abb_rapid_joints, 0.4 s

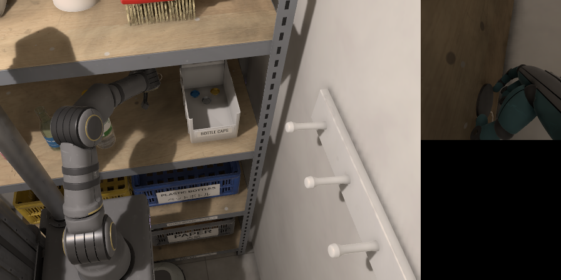R joints -89 35 -27 89 77 37 -138, 213 565 23, 39 44 -81, -76 65 -2, 28, tips 14 12 91, 13 68 92, 5 37 55. Torso joints 538. Camera 283 -359 956, 9 57 -82, 99 -16 0
MoveAbsJ [-88.5,34.8,-27.0,88.8,77.4,37.3,-137.9], vmax, fine, tool0;
g_MoveTo 27.9;
Set_thumb [13.6,12.0,90.9];
Set_index [13.1,68.0,91.9];
Set_middle [5.3,37.1,54.9];
Set_torso [538.1];

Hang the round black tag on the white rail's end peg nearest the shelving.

MoveAbsJ [-102.0,11.0,-34.6,107.9,55.2,22.6,-132.5], vmax, fine, tool0;
g_MoveTo 13.0;
Set_thumb [13.8,16.6,90.0];
Set_index [13.9,62.6,90.9];
Set_middle [5.3,37.1,54.7];
